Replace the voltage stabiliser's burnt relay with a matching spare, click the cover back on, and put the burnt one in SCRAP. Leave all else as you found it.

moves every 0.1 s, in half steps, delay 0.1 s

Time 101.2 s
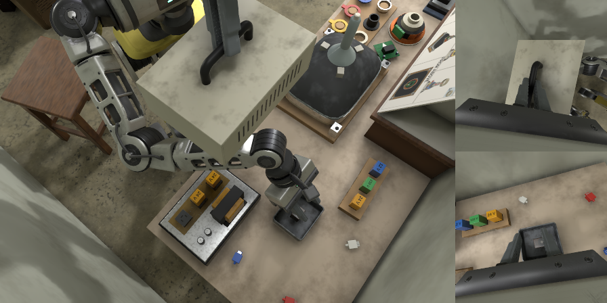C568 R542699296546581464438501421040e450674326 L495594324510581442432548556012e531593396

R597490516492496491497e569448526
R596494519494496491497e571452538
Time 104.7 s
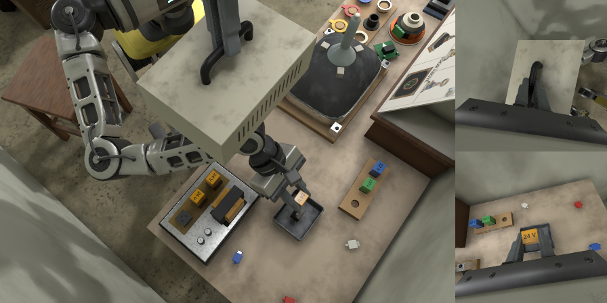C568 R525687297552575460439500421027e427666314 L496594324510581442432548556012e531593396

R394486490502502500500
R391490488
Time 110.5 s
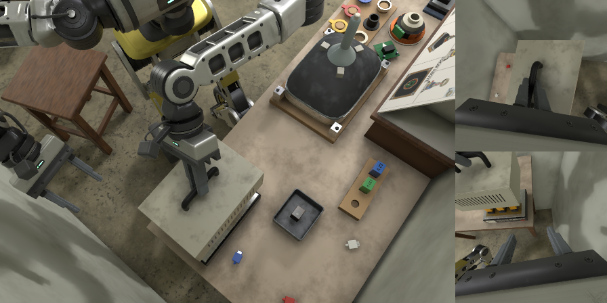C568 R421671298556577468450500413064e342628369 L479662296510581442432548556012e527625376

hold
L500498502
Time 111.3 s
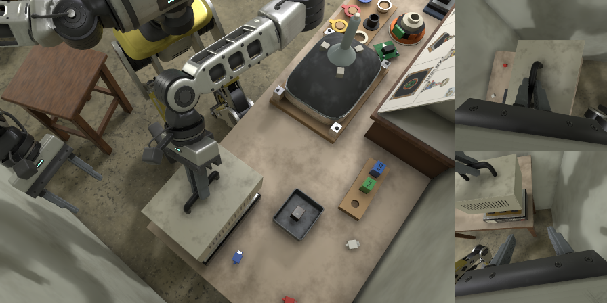C568 R421671298555577467450500413067e342628369 L479670296511581442432548555012e527628376

L500564500
L500558502
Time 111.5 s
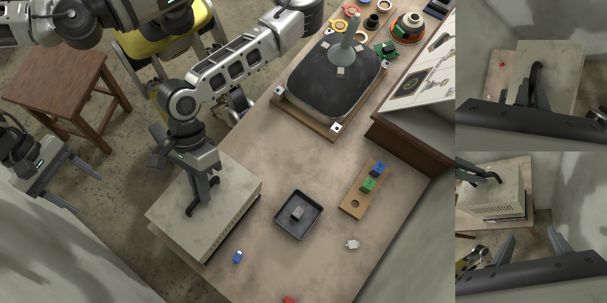C568 R421671298555577468450500413067e342628369 L479675296511581442432548555012e528630375

L500546502
L498538500
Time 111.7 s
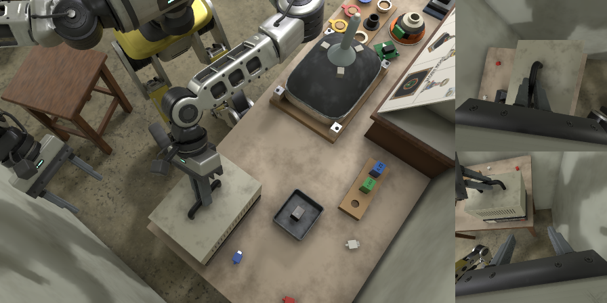C568 R421671298555577468450500413067e342628369 L479682296510581442432548555012e528634375

L500534500
L500538500
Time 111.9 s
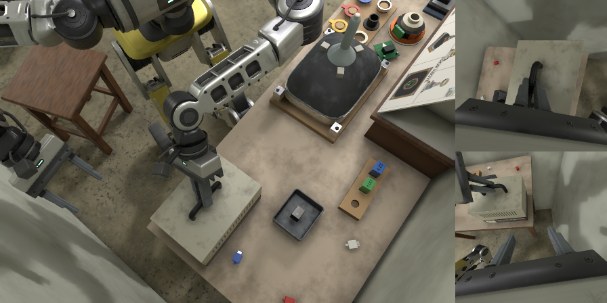C568 R421670298555577467450499413067e342628369 L479684296511580441432549555012e528635375

L498548500
L498550500
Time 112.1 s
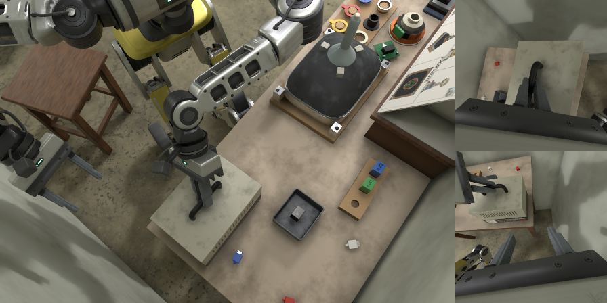C568 R421670298555576467450499413067e342628369 L479684296511579440432550554012e528635375

L498550500
hold
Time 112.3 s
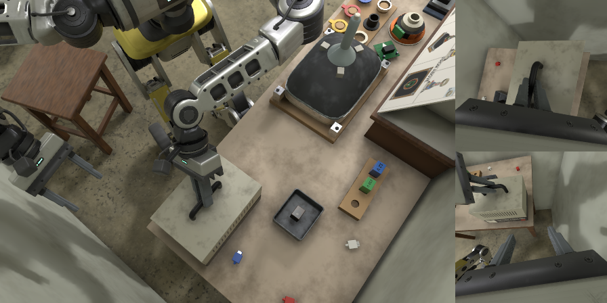C568 R421670299555576467450499413067e342628369 L479684296511579439433551554012e529635375

hold
L498534500
L498520500
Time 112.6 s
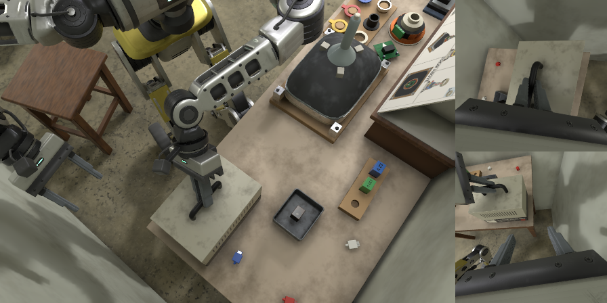C568 R421670299555576467450499413067e342628369 L479684296511579439433551554012e529635375

L498506500
L498494498
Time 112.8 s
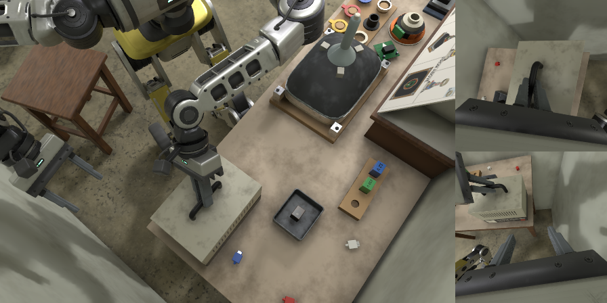C568 R421671298555577467450499413067e342628369 L479684296511580440432550554012e529635375

L498492498
hold
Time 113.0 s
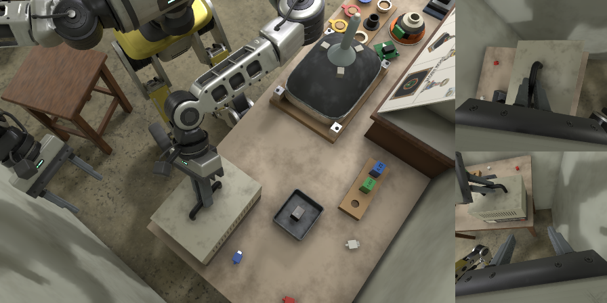C568 R421671298555577468450500413067e342628369 L479684296510581442432548555012e528635375

hold
hold
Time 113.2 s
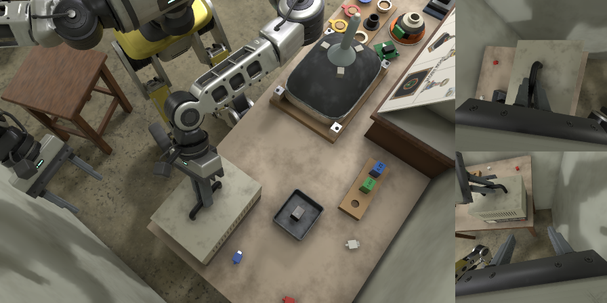C568 R421671298555577468450500413067e342628369 L479684296510581442432548555012e528635375

L498492498500500500521
hold
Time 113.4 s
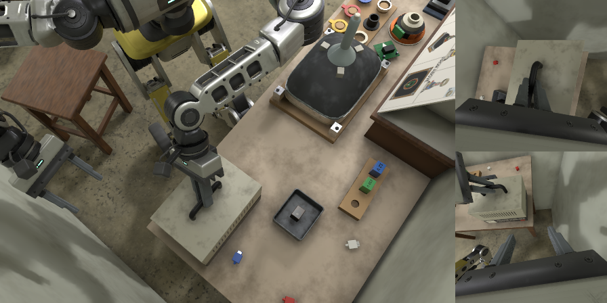C568 R421671298555577467450500413067e342628369 L479683296510581442432548555030e528635375

hold
hold
